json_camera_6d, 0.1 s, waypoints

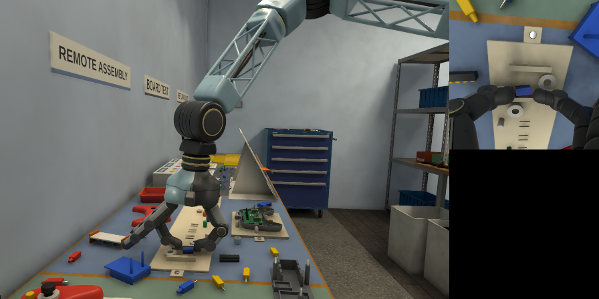R -80 215 638, -10 99 12, -99 -11 1, 25, tips 0 -25 158, 30 122 159, 0 23 160, -30 123 158. Camera 1103, 3 -99 -11
{"arm": {"position": [-0.080, 0.215, 0.638], "rotation": [-0.021, 0.114, -0.993, -0.994, -0.106, 0.009], "gripper": 0.025, "thumb": [0.000, -0.025, 0.158], "index": [0.030, 0.122, 0.159], "middle": [0.000, 0.023, 0.160], "ring": [-0.030, 0.123, 0.158]}}

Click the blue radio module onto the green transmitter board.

{"arm": {"position": [-0.080, 0.215, 0.638], "rotation": [-0.021, 0.114, -0.993, -0.994, -0.107, 0.009], "gripper": 0.016, "thumb": [0.000, -0.018, 0.158], "index": [0.030, 0.124, 0.157], "middle": [0.000, 0.018, 0.160], "ring": [-0.030, 0.124, 0.157]}}
